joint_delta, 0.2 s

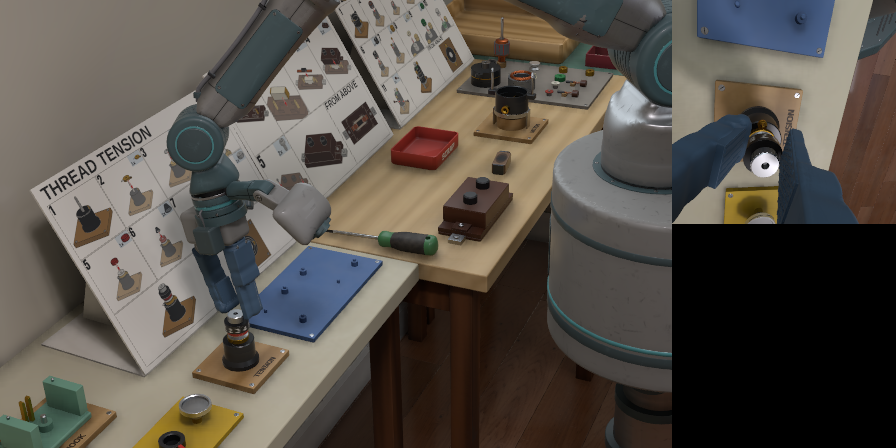R joints -39 55 84 12 51 -55, 464 407 94, -23 2 -97, -97 8 23, 28. Torso joints 262. Camera -345 1442 915, 47 -74 -47, -86 -51 -5

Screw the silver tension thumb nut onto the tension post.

R486522453491522518500
